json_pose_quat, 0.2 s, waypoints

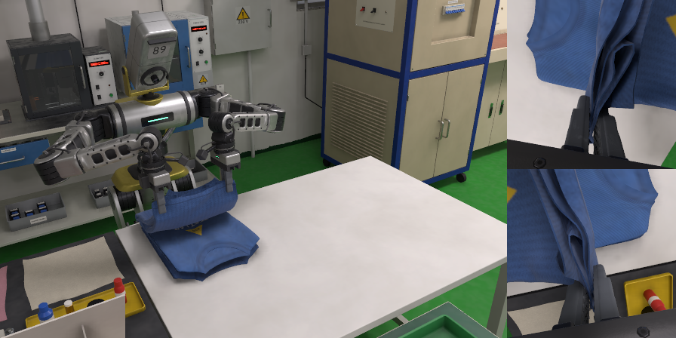R 466 -140 176, 9 0 -100, 100 0 9, 7. L 463 81 177, 9 0 -100, -100 -1 -9, 7. Base. Camera 1621 -491 854, -78 45 -43, 51 86 -3
{"right": {"position": [0.466, -0.140, 0.176], "rotation": [0.029, 0.705, 0.708, 0.031], "gripper": 0.007}, "left": {"position": [0.463, 0.081, 0.177], "rotation": [0.030, -0.708, 0.704, -0.033], "gripper": 0.007}, "base": [0.000, 0.000, 0.000]}

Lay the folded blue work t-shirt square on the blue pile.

{"right": {"position": [0.469, -0.131, 0.177], "rotation": [0.028, 0.699, 0.714, 0.032], "gripper": 0.005}, "left": {"position": [0.461, 0.090, 0.178], "rotation": [0.032, -0.718, 0.695, -0.028], "gripper": 0.005}, "base": [0.000, 0.000, -0.008]}
